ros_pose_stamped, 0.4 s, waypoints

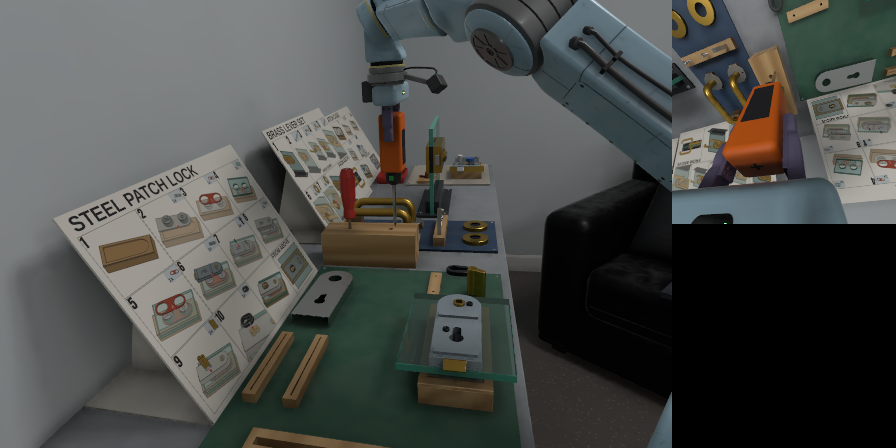R 659 -52 261, 0 1 -100, -41 91 1, 41. Base. Camera 122 612 403, 68 -65 -34, -71 -70 -8
pose: {position: {x: 0.6595, y: -0.0524, z: 0.2608}, orientation: {x: -0.210, y: 0.978, z: 0.004, w: 0.000}}
gripper: {position: 0.0414}
base: {forward: 0.0000, left: 0.0000, turn_left: 0.000}

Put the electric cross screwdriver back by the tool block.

pose: {position: {x: 0.6736, y: -0.0610, z: 0.2608}, orientation: {x: -0.255, y: 0.967, z: 0.001, w: -0.001}}
gripper: {position: 0.0318}
base: {forward: -0.0003, left: 0.0006, turn_left: 0.000}
